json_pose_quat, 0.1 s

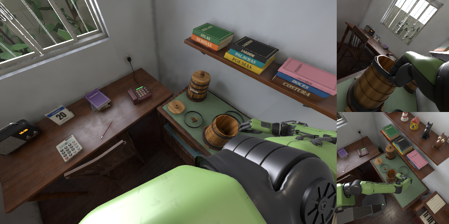R 195 -551 1018, 33 23 -92, 71 58 40, 0, tips 16 40 124, 24 55 126, 8 54 126, -10 43 56. Base. Camera 113 -28 1663, 50 -22 -84, -41 -91 0
{"arm": {"position": [0.195, -0.551, 1.018], "rotation": [0.102, 0.421, 0.884, 0.178], "gripper": 0.000, "thumb": [0.016, 0.040, 0.124], "index": [0.024, 0.055, 0.126], "middle": [0.008, 0.054, 0.126], "ring": [-0.010, 0.043, 0.056]}, "base": [0.000, 0.000, 0.000]}

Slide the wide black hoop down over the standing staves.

{"arm": {"position": [0.196, -0.551, 1.017], "rotation": [0.103, 0.421, 0.883, 0.179], "gripper": 0.002, "thumb": [0.016, 0.038, 0.124], "index": [0.024, 0.057, 0.126], "middle": [0.007, 0.057, 0.126]}}
